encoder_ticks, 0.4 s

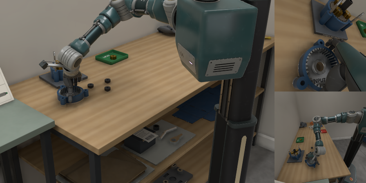R joints 69 70 -99 102 51 -87 136, 435 -426 24, 0 7 -100, -7 -100 -7, 96, tips 14 -31 111, 21 128 108, 4 127 111, -13 127 108, -29 121 88. Torso joints 745. Base. Camera 514 959 731, -23 -86 -45, -97 26 1
2829,2850,925,3208,2625,1061,3596,96,14,-31,111,21,128,108,4,127,111,-13,127,108,-29,121,88,745,0,0,2048

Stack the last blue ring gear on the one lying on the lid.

2846,2865,940,3231,2636,1034,3583,96,15,-32,110,21,126,111,4,128,111,-13,127,108,-29,122,87,745,0,0,2048
